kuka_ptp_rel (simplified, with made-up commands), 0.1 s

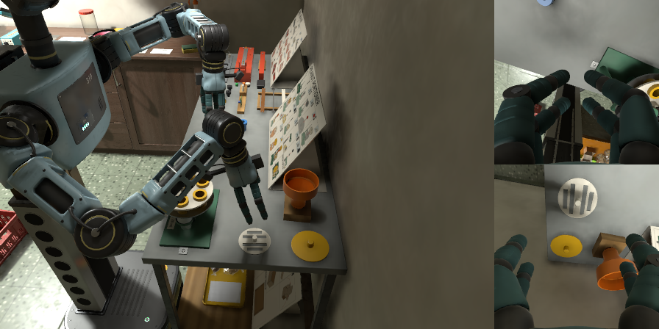R joints 59 30 -44 94 -128 104 122, 568 -166 1038, 29 5 -96, -17 99 0, 108, tips 19 -62 131, 19 62 131, -19 62 131, -19 -62 131. L joints 106 41 -92 105 -71 96 -4, 428 128 1104, -8 -4 -100, 36 -93 0, 15, tips 19 16 131, 19 -15 131, -19 -15 131, -19 15 131. Torso joints 739. Base. Camera 588 -749 1631, -5 77 -64, 100 6 0

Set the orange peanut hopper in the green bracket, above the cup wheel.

R: PTP_REL {A1 1.84, A2 -3.42, A3 -1.31, A4 -4.88, A5 -1.51, A6 -2.69, A7 -1.18}
R: GRIP(107.8)
L: PTP_REL {A1 0.97, A2 3.31, A3 -0.48, A4 1.45, A5 -0.21, A6 0.26, A7 7.65}
